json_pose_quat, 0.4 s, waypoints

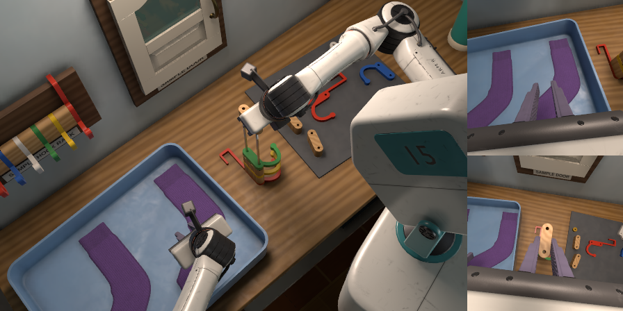R 508 -123 296, 45 -14 -88, -27 -96 1, 23. L 518 149 147, 55 -15 -82, -26 -97 0, 27. Base. Camera 98 384 1331, 33 -34 -88, -81 -59 -8
{"right": {"position": [0.508, -0.123, 0.296], "rotation": [0.037, 0.961, -0.133, 0.241], "gripper": 0.023}, "left": {"position": [0.518, 0.149, 0.147], "rotation": [0.038, 0.945, -0.125, 0.298], "gripper": 0.027}, "base": [0.000, 0.000, 0.000]}

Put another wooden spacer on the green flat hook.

{"right": {"position": [0.508, -0.116, 0.196], "rotation": [0.034, 0.961, -0.133, 0.241], "gripper": 0.000}, "left": {"position": [0.518, 0.148, 0.146]}}
